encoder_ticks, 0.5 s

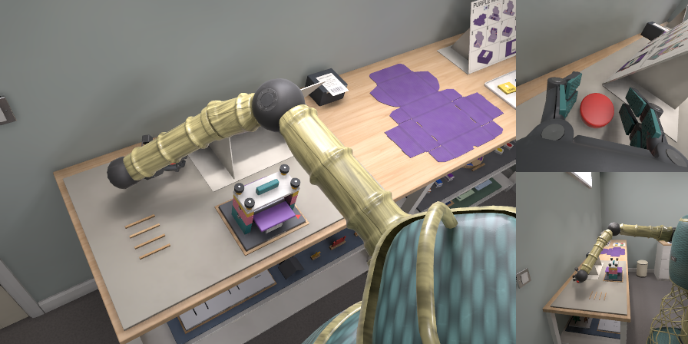R joints 100 9 42 75 -111 -91 139, 914 -190 65, 30 -81 -50, -94 -35 0, 76. Torso joints 724. Base. Camera 130 248 1097, 43 -46 -78, -65 -76 10
3189,2151,2526,2905,790,1010,3628,76,724,0,0,2048

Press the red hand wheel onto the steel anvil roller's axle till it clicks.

3175,2147,2522,2896,785,1018,3634,76,724,0,0,2048
